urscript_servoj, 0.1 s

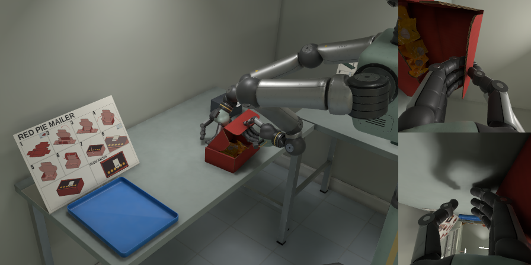R joints 74 6 -122 37 -17 32 -29, 719 17 37, 19 61 -77, -98 12 -15, 24, tips 0 -22 145, 23 20 147, 0 20 147, -23 20 147. L joints 80 6 -135 110 -58 -109 9, 531 21 168, 97 -20 -10, 10 -1 99, 0, tips 0 13 142, 23 -1 144, 0 -1 145, -23 -2 146. Torso joints 815. Base. Camera -133 1375 1051, 47 -71 -52, -83 -56 2
servoj([1.2918, 0.1008, -2.1223, 0.6468, -0.2913, 0.5541, -0.5097]) # right
rq_move(206) # right
set_thumb([0.000, -0.022, 0.145]) # right
set_index([0.023, 0.020, 0.147]) # right
set_middle([0.000, 0.020, 0.147]) # right
set_ring([-0.023, 0.020, 0.147]) # right
servoj([1.3905, 0.1068, -2.3575, 1.9174, -1.0087, -1.8987, 0.1639]) # left
rq_move(255) # left
set_thumb([0.000, 0.013, 0.142]) # left
set_index([0.023, -0.001, 0.144]) # left
set_middle([0.000, -0.001, 0.145]) # left
set_ring([-0.023, -0.002, 0.146]) # left
set_torso([0.815])
set_base([0.000, 0.000, 0.0000])

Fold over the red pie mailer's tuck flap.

servoj([1.2914, 0.1014, -2.1216, 0.6488, -0.2902, 0.5511, -0.5101]) # right
rq_move(204) # right
set_index([0.023, 0.020, 0.146]) # right
set_middle([0.000, 0.021, 0.147]) # right
set_ring([-0.023, 0.021, 0.147]) # right
servoj([1.3947, 0.1052, -2.3599, 1.9148, -1.0092, -1.8864, 0.1737]) # left
set_thumb([0.000, -0.003, 0.135]) # left
set_index([0.023, 0.005, 0.141]) # left
set_middle([0.000, 0.009, 0.139]) # left
set_ring([-0.023, 0.013, 0.137]) # left
set_base([0.000, 0.000, -0.0003])
